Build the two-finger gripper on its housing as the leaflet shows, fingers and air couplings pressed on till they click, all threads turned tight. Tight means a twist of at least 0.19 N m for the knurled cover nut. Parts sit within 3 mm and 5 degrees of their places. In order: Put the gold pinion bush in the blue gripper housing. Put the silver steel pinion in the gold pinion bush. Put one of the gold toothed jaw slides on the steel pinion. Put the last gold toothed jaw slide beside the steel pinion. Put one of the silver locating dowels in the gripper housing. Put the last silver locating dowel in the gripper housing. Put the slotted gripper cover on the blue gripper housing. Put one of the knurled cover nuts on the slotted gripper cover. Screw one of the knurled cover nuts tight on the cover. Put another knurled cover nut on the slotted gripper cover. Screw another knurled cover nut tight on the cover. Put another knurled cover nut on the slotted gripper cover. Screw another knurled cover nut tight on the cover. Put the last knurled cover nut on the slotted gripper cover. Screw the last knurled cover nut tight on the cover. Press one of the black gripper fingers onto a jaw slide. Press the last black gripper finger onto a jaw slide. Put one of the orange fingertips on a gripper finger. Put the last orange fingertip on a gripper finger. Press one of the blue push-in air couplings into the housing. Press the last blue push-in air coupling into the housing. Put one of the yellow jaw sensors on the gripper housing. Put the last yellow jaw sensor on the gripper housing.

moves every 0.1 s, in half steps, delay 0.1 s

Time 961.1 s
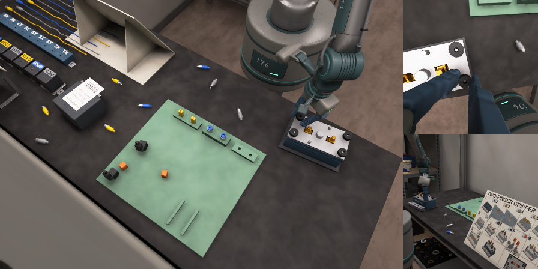C560 R572684374493599512452486587023e579544423

R515500504500626498500
R516500501500626498500
R514500497500626498500
R513500495501628497500
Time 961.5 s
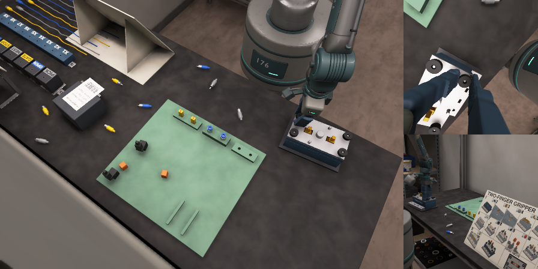C560 R574684374505599512534487593023e576544423

R511500492502628499500
R509500490501626499500
R506500490501626498500
R502500488501628498500
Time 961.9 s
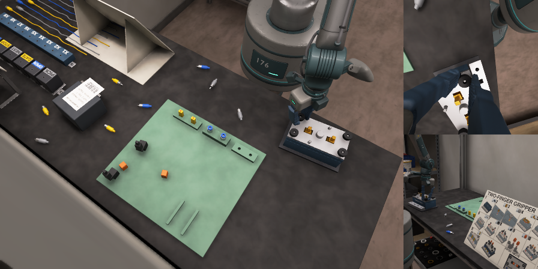C560 R576684372512599504593487534023e575543424

R499500488500628498500
R496500488500626498500
R494500490499626498500
R492500491499618498500
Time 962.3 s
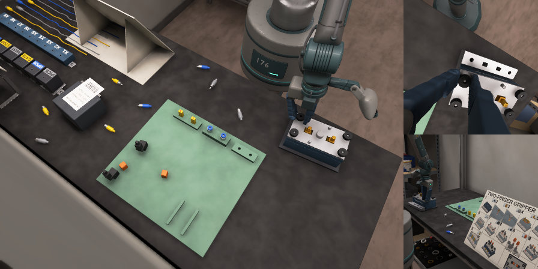C560 R576684369512599493585486449023e575542427

R489500495499612499500
R489500498498604499500
R489500500498600499500
R489500502500598500500
